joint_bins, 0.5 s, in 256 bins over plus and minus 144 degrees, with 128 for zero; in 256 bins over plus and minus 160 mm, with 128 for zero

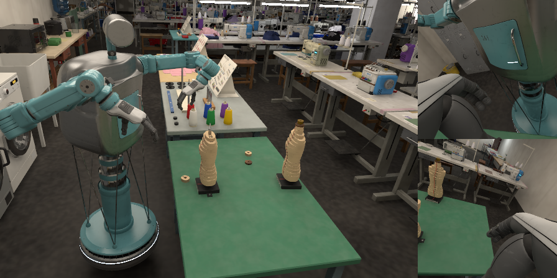R joints 141 94 -104 114 -81 77 -151, 419 -401 422, 0 31 -95, 100 0 0, 96, tips 15 -11 123, 21 103 125, 4 104 125. L joints 101 46 -88 103 131 -86 -55, 367 159 324, -22 13 -97, 46 89 1, 61, tips 15 -9 124, 21 -84 125, 4 -84 125. Torso joints 297. Base. Camera 870 -1174 866, -24 86 -46, 96 29 4

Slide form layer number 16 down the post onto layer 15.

128 128 128 128 128 128 128 255 128 128 128 128 128 128 128 128 128 124 126 128 128 124 134 127 159 128 128 128 128 128 128 128 128 128 128 128 128 128
